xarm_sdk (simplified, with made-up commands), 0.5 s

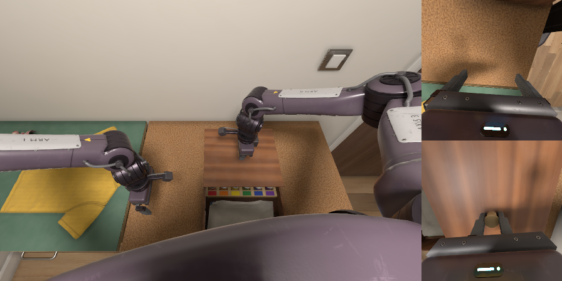R 465 -226 115, 1 0 -100, 97 -23 0, 29. L 371 139 137, 0 0 -100, -97 23 0, 110. Base. Camera 126 -17 799, 53 -12 -84, -23 -97 0
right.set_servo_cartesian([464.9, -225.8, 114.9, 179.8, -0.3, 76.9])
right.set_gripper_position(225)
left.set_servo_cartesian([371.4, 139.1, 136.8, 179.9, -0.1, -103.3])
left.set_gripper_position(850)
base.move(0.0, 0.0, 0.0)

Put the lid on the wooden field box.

right.set_servo_cartesian([393.7, -209.4, 115.7, 179.9, -0.3, 77.0])
right.set_gripper_position(0)
left.set_servo_cartesian([371.2, 139.2, 136.8, 179.9, -0.1, -103.3])
base.move(0.0, 0.1, 0.0)
